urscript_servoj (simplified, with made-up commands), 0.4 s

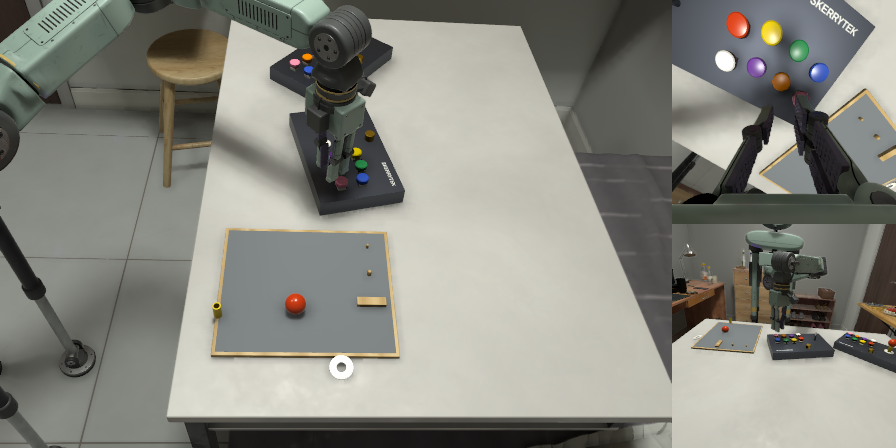R joints -49 110 90 89 70 91 -79, 771 22 86, 0 1 -100, 62 -78 0, 25. Torso joints 574. Camera 649 -707 789, 13 64 -76, 99 -11 7
servoj([-0.8480, 1.9198, 1.5657, 1.5554, 1.2275, 1.5824, -1.3808])
rq_move(202)
set_torso([0.574])

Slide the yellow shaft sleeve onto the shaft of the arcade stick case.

servoj([-0.8208, 1.9197, 1.5025, 1.7939, 1.2142, 1.5603, -1.5320])
